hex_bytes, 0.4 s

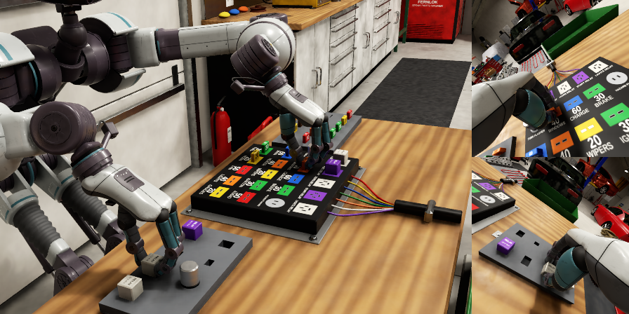R -156 478 714, 2 100 -1, 90 -2 -44, 23, tips 21 36 153, 34 80 155, 9 79 155. L 137 467 1070, 5 100 -2, -89 5 44, 3, tips 21 -48 152, 33 -71 154, 10 -71 154. Base. Camera 525, -2 39 92, 100 4 0

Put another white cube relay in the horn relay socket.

9F58E85BF800800800EF38008008008008008008008008007F0801757800800800F387E490F85681276F82181876F830800800800
